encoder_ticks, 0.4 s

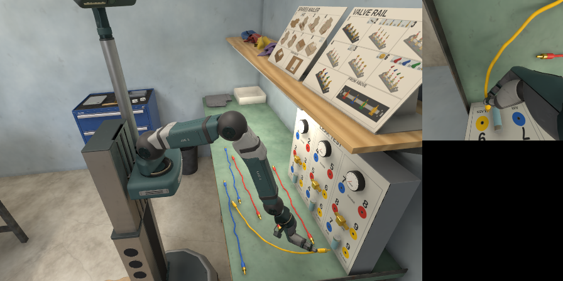R joints 21 64 97 -18 -152, 644 -259 72, 75 -59 -30, -4 41 -91, 0, tips 16 38 126, 16 55 126, 6 45 63. Torso joints 780. Base. Camera 264 -769 909, 3 86 -52, 100 -7 -6
2291,2772,3146,1841,316,0,16,38,126,16,55,126,6,45,63,780,0,0,2048

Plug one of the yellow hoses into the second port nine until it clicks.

2305,2804,3040,1930,263,0,18,70,111,22,23,110,6,45,63,780,0,0,2048
